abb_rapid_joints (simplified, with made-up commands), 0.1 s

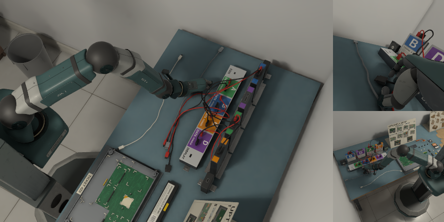R joints 39 64 93 -31 18, 593 -400 7, 36 -5 -93, 56 -78 26, 17, tips 17 24 106, 17 69 108, 6 44 74. Torso joints 683. Base. Camera -134 -765 1431, 35 28 -89, 49 -87 -7
MoveAbsJ [39.0,64.3,93.0,-31.4,18.5], v10, fine, tool0;
g_MoveTo 16.9;
Set_thumb [16.7,24.3,106.1];
Set_index [17.2,68.9,107.6];
Set_middle [5.9,43.6,74.0];
Set_torso [682.9];
Set_base [0.0,0.0,0.0];

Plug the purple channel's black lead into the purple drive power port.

MoveAbsJ [38.9,65.4,92.1,-32.1,18.3], v50, fine, tool0;
Set_thumb [16.8,25.1,106.4];
Set_index [17.1,68.5,108.0];
Set_middle [5.8,43.7,73.5];
Set_base [0.1,0.0,0.0];
